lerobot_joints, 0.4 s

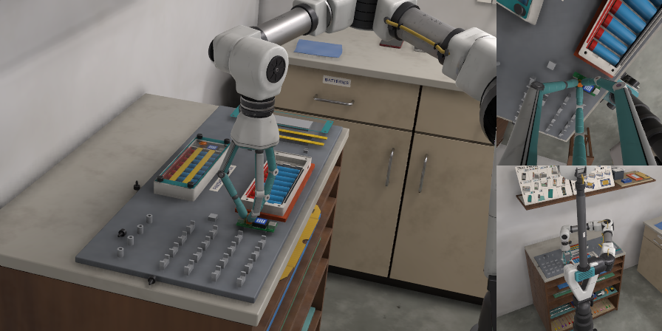R joints 109 35 -105 104 -81 81 63, 487 -66 41, 0 0 -100, -100 -6 0, 7, tips 0 -9 199, 10 6 199, -8 5 199. Torso joints 272. Base. Camera 109 1169 757, 27 -86 -43, -94 -33 7
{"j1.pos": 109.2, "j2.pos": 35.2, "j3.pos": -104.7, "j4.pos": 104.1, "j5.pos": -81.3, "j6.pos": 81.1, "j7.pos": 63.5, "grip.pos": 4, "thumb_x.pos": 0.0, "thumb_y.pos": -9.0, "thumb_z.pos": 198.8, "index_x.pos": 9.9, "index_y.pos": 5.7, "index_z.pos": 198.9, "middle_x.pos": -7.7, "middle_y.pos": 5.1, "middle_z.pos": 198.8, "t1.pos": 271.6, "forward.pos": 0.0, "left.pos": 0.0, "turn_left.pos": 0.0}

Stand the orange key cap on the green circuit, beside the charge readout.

{"j1.pos": 109.4, "j2.pos": 35.3, "j3.pos": -104.6, "j4.pos": 104.1, "j5.pos": -81.1, "j6.pos": 81.3, "j7.pos": 63.4, "grip.pos": 5, "thumb_x.pos": 0.0, "thumb_y.pos": -10.8, "thumb_z.pos": 198.7, "index_x.pos": 11.4, "index_y.pos": 6.1, "index_z.pos": 198.9, "middle_x.pos": -9.2, "middle_y.pos": 6.0, "middle_z.pos": 198.7, "t1.pos": 271.6, "forward.pos": -0.1, "left.pos": 0.2, "turn_left.pos": 0.0}
